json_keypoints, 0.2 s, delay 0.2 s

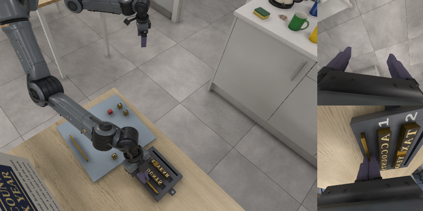R 406 -770 45, 22 -36 -91, 86 51 0, 6. L 545 18 75, 0 0 -100, 0 100 0, 94. Base. Camera 329 -1063 932, 19 56 -80, 97 -23 7
{"right": {"points": [380.4, -726.7, 154.0, 395.5, -776.7, 45.2, 417.5, -763.6, 45.2]}, "left": {"points": [545.2, 18.0, 194.7, 545.2, 75.0, 74.7, 545.2, -39.0, 74.7]}, "base": [0.0, 0.0, 0.000]}

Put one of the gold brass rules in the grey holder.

{"right": {"points": [380.5, -726.8, 154.0, 390.2, -779.9, 45.2, 422.9, -760.4, 45.2]}, "base": [0.2, 0.1, 0.000]}
